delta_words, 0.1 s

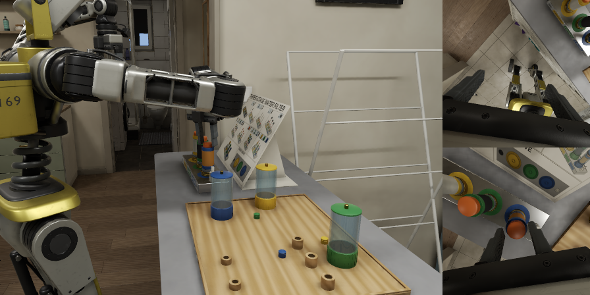R -44 266 1107, 9 99 11, 82 -1 -57, 44. L -380 53 1236, 0 100 0, 71 0 -70, 110. Base. Camera 414, 0 25 97, 100 0 0

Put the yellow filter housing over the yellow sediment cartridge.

R right 1 up 10 tipaway 0 L right 0
